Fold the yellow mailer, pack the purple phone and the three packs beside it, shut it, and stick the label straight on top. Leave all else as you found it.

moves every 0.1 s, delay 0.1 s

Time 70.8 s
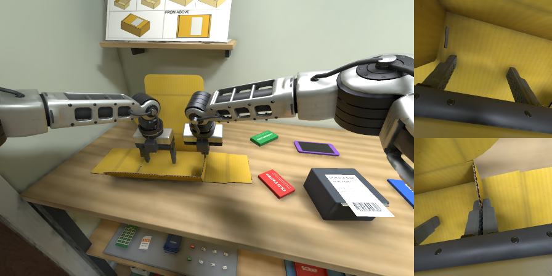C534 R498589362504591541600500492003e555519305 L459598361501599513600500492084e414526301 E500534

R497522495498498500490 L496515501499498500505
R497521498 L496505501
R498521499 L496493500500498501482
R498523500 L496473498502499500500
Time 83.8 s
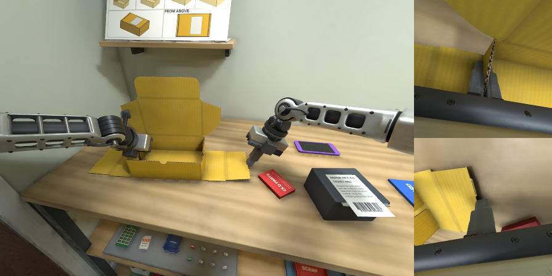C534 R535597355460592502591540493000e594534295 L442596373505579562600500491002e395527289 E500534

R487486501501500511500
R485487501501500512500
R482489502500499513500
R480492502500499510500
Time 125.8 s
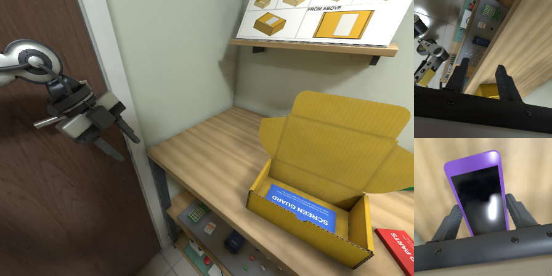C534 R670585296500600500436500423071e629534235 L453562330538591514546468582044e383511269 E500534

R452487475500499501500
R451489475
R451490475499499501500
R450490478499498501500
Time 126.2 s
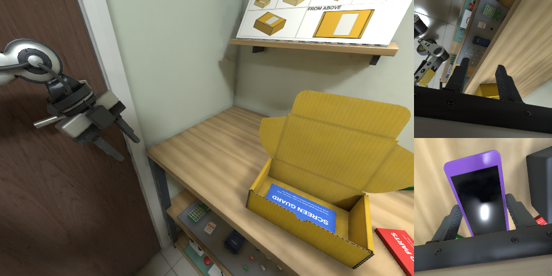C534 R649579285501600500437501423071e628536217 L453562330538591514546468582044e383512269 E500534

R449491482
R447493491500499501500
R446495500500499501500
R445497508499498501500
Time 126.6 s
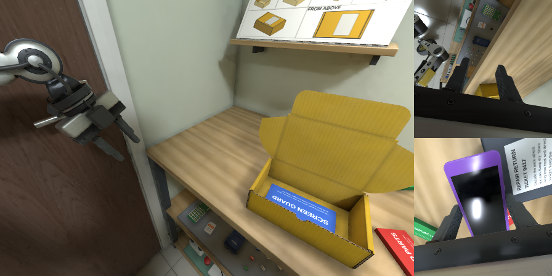C534 R627575278501600500438501421071e626537208 L453562330538591514546468582044e383512269 E500534

R445498512
R446498515500498501500
R447498517
R448499520500499501500
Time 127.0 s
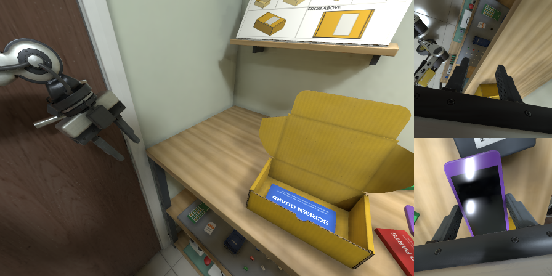C534 R604574283501600500440500420071e628535217 L453562330538591514546468582044e383512269 E500534

R449500524500499501500
R452500529
R455500533e491493561
R458501535e486491559
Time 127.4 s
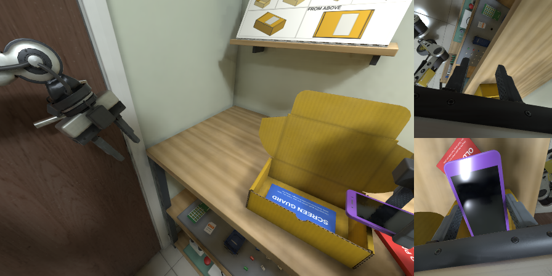C534 R583574293500600500441500419071e629533240 L453562330538591514546468582044e383511269 E500534

R459501536
R460506535
R464514531500499500500
R478529520
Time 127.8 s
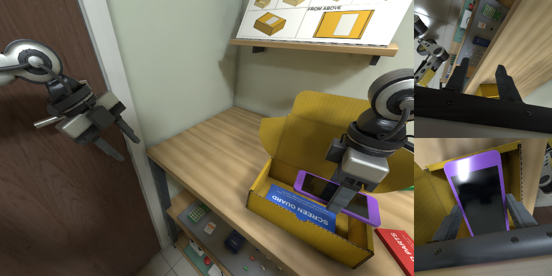C534 R565575308500600499441500419071e621530265 L453562330538591514546468582044e383512269 E500534

R492541508
R499540501
R501530500
R501519500
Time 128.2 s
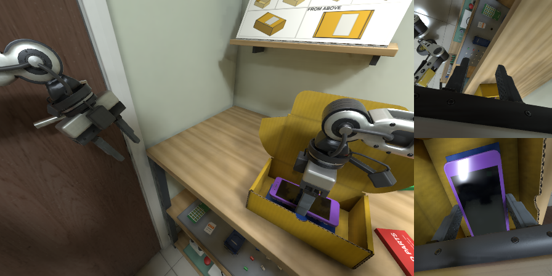C534 R558590313500600499442500419071e617535272 L453562330538591514546468582044e383512269 E500534

R501512500500500500514
R501506500500500500511
hold
R500500499
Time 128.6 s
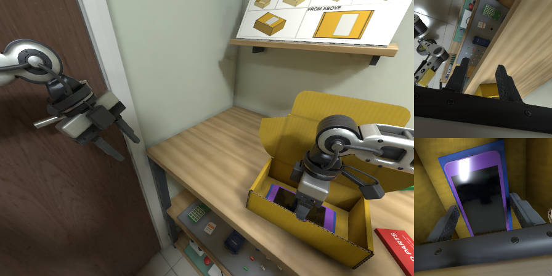C534 R559596313500600500442500419082e617537272 L453562330538591514546468582044e383512269 E500534

hold
hold
hold
R500490500
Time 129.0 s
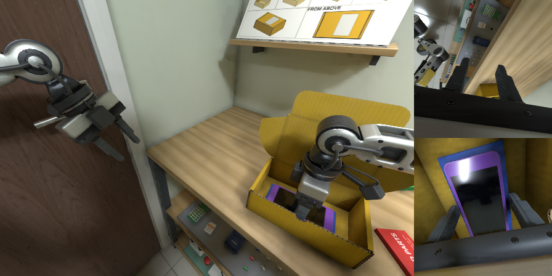C534 R559596313500600500442500419082e617537272 L453562330538591514546468582044e383512269 E500534

R500478500
R501464499
R505457496500500500503
R515462487
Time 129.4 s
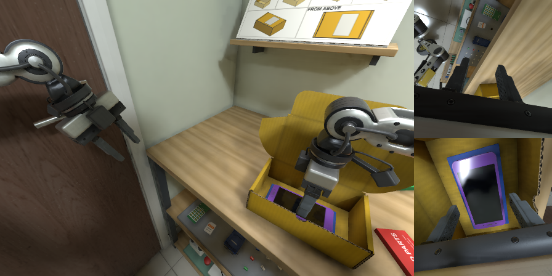C534 R559584313500600500442500419082e618535271 L453562330538591514546468582044e383512269 E500534

R527472477500499500494
R535485470
R538494467500499500497
R540499466500499500500
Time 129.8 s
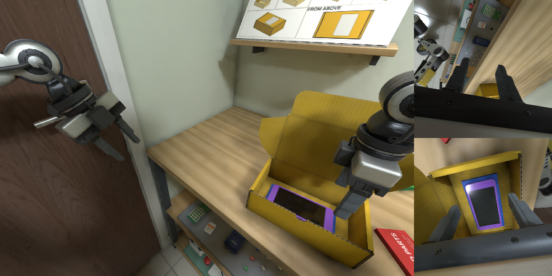C534 R571574302500600500443500418078e624532259 L453562330538591514546468582044e383512269 E500534

R540499466499498500500
R541499467499496500500
R543500470499494500500
R546501474499492500500e498506447
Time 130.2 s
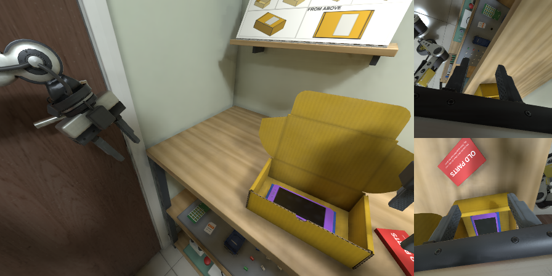C534 R589574288500600500446500416078e629533233 L453562330538591514546468582044e383512269 E500534

R548501481500490499500e494506456
R549501494500487499500e495505474
R548500508500485499500
R541501525499485500500
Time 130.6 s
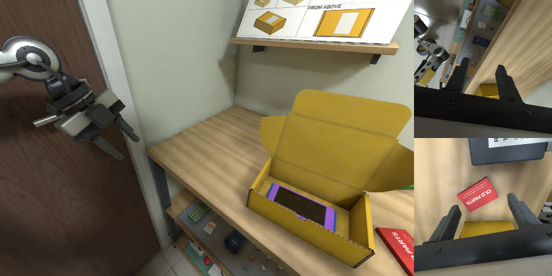C534 R609573282500600500461500408078e627534215 L453561330538591514546468582044e383511269 E500534

R534500537500487500500
R531500544500487499500
R529500545500488499500
R527501547500489499500
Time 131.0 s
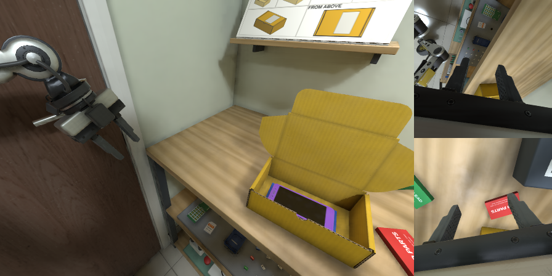C534 R625573297499600499480499402078e629534225 L453561330538591514546468582044e383511269 E500534

R525501548501490499500e497495546
R522501550501491499500e493494548
R519501551501493499500e489494552
R518503551501494499500e485497554
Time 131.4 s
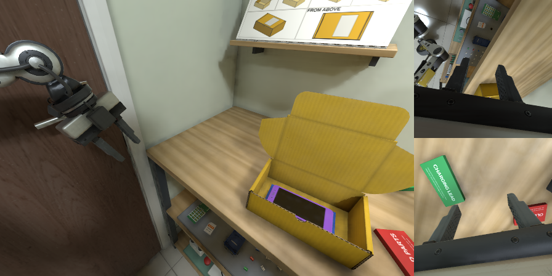C534 R636575317499600500494499400078e628533244 L453563330538591514546468582044e383512269 E500534

R516506548501494499500e481496552
R512514536500496499500
R506519523501498499500
R502519511
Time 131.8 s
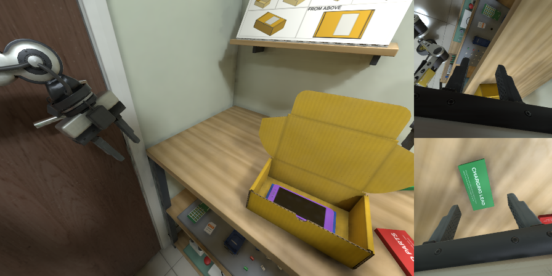C534 R642578334500600499500499400078e621532265 L453562330538591514546468582044e383512269 E500534

R500514505
R499508503500499500500
hold
hold
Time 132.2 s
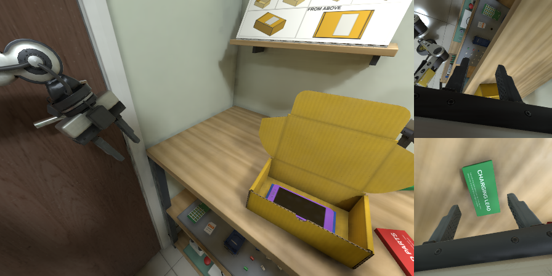C534 R642584336500600500502500400078e620534268 L453562330538591514546468582044e383512269 E500534

hold
R501508500
R502516500
R503523499
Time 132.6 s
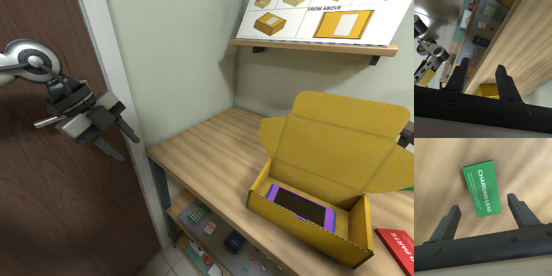C534 R643586336500600500502500400078e620534268 L453562330538591514546468582044e383512269 E500534

R503524500
R502522500
R500517500
R500512500
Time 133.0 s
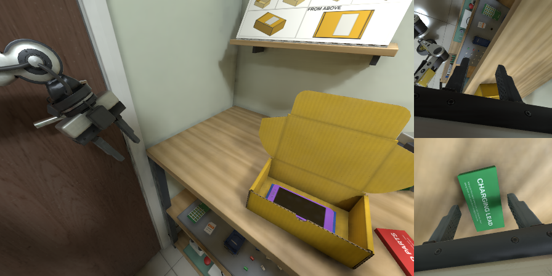C534 R644595336500600500502500400078e619537268 L453562330538591514546468582044e383512269 E500534

R500509500
hold
hold
hold
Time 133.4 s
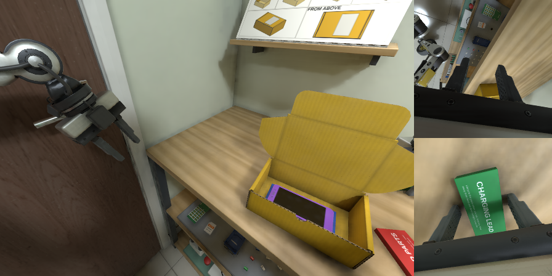C534 R644599336500600500502500400078e619539268 L453562330538591514546468582044e383512269 E500534

R500500500500500499472
hold
hold
hold
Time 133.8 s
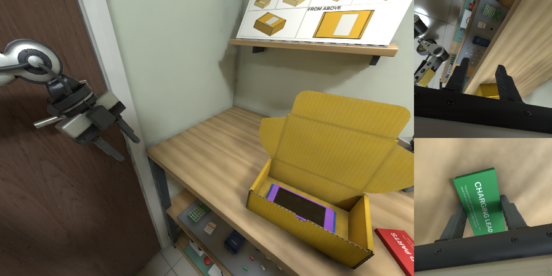C534 R644599336501600500502500400054e619539268 L453562330538591514546468582044e383512269 E500534

R500498500
R500493500500500500495
R500486500
R500479500
R500481500
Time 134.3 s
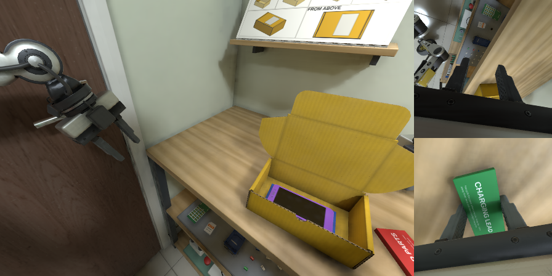C534 R644596336501600500502500400053e620538268 L453562330538591514546468582044e383512269 E500534

R500490500
hold
hold
R500490500
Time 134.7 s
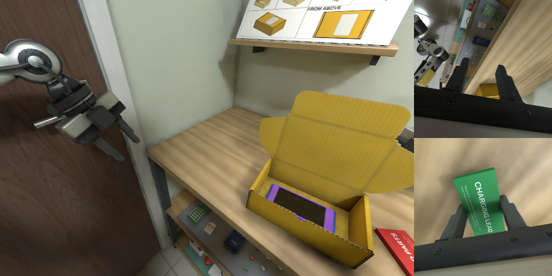C534 R644591336501600500502500400053e620536268 L453562330538591514546468582044e383512269 E500534

R499478499
R498466496500501500500
R495461489500502500500
R489472474500503501500
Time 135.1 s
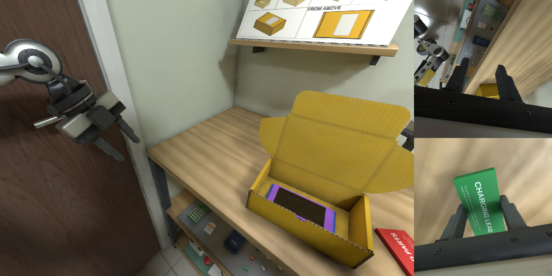C534 R643582335501600500501500400053e620533267 L453562330538591514546468582044e383512269 E500534

R483487459500505501500
R480497452500506500500
R478499452499506500500
R477500452499507501500
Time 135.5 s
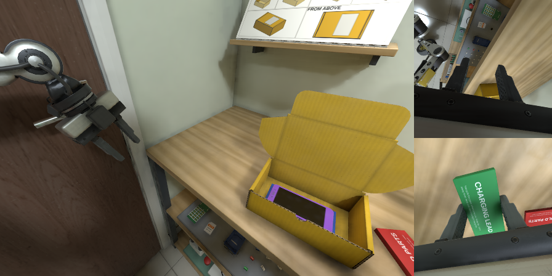C534 R637574320501600501495501400053e627533250 L453562330538591514546468582044e383512269 E500534

R475500453499509502500
R473500454500510501500
R471500456500511501500
R469501457499512501500e497506462 Le500500500
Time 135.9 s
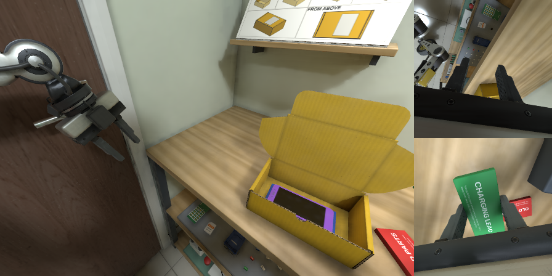C534 R626574300501600501482501402053e629534229 L453562330538591514546468582044e383512269 E500534

R467501459499513501500
R461500468499514501500
R456500479499515501500
R452500497499514501500
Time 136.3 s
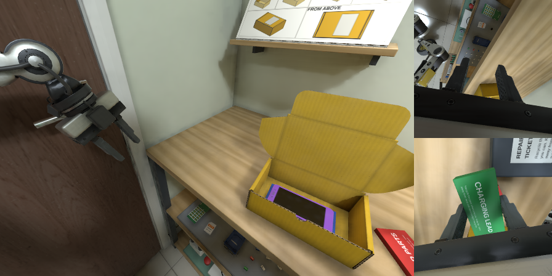C534 R612574284501600500464501407053e628535215 L453562330538591514546468582044e383512269 E500534

R451500512500512501500
R452500522500510501500
R454500527500508501500
R456500531500505501500
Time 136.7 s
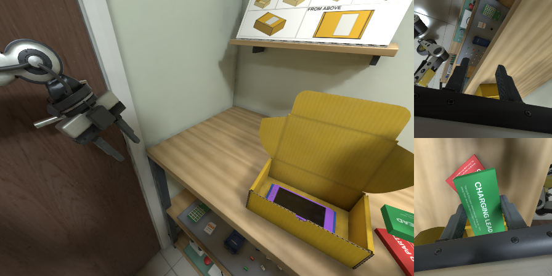C534 R591574287501600500447500415053e629534227 L453562330538591514546468582044e383512269 E500534

R458501533500503500500
R460501534e486495558
R461501534501501500500e482495554
R462505533501501501500e478495549
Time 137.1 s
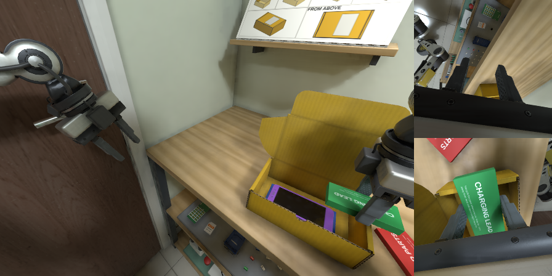C534 R573574301501600499443500418053e626532254 L453562330538591514546468582044e383512269 E500534

R465513530500501501500
R478526520
R491537508
R498536501
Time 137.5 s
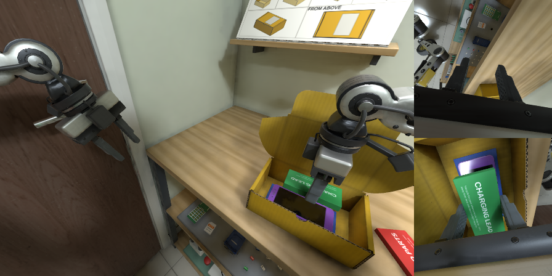C534 R559580313501600499442499419053e618532271 L453562330538591514546468582044e383512269 E500534

R500526500501500500500
R501517500
R501511500500500500514
R500506500500500500512
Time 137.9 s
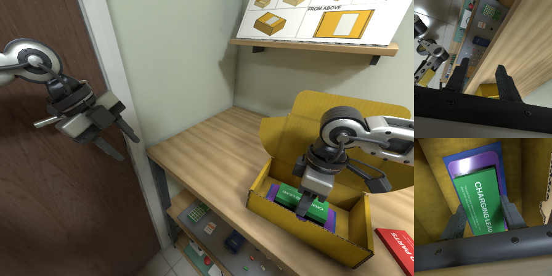C534 R559592313500600500442500419053e617536271 L453562330538591514546468582044e383512269 E500534

R500502500
hold
hold
hold
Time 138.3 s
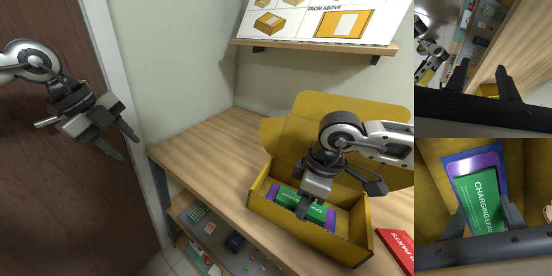C534 R559594313500600500442500419059e617537271 L453562330538591514546468582044e383512269 E500534

hold
hold
R500489500
R500477500
R503465497500500500504
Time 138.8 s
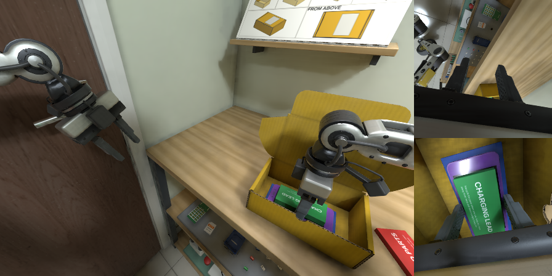C534 R559592313500600500442500419065e617536271 L453562330538591514546468582044e383512269 E500534

R508459493500499500508
R519466482500497500500
R529478471499494500506
R536489466499490500500
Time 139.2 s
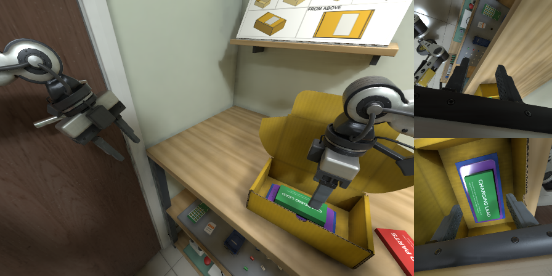C534 R563577309500600500443501418073e620532267 L453562330538591514546468582044e383512269 E500534

R537496466500485500500
R533500472500479500500
R527501480499474500500
R521501487499471499500
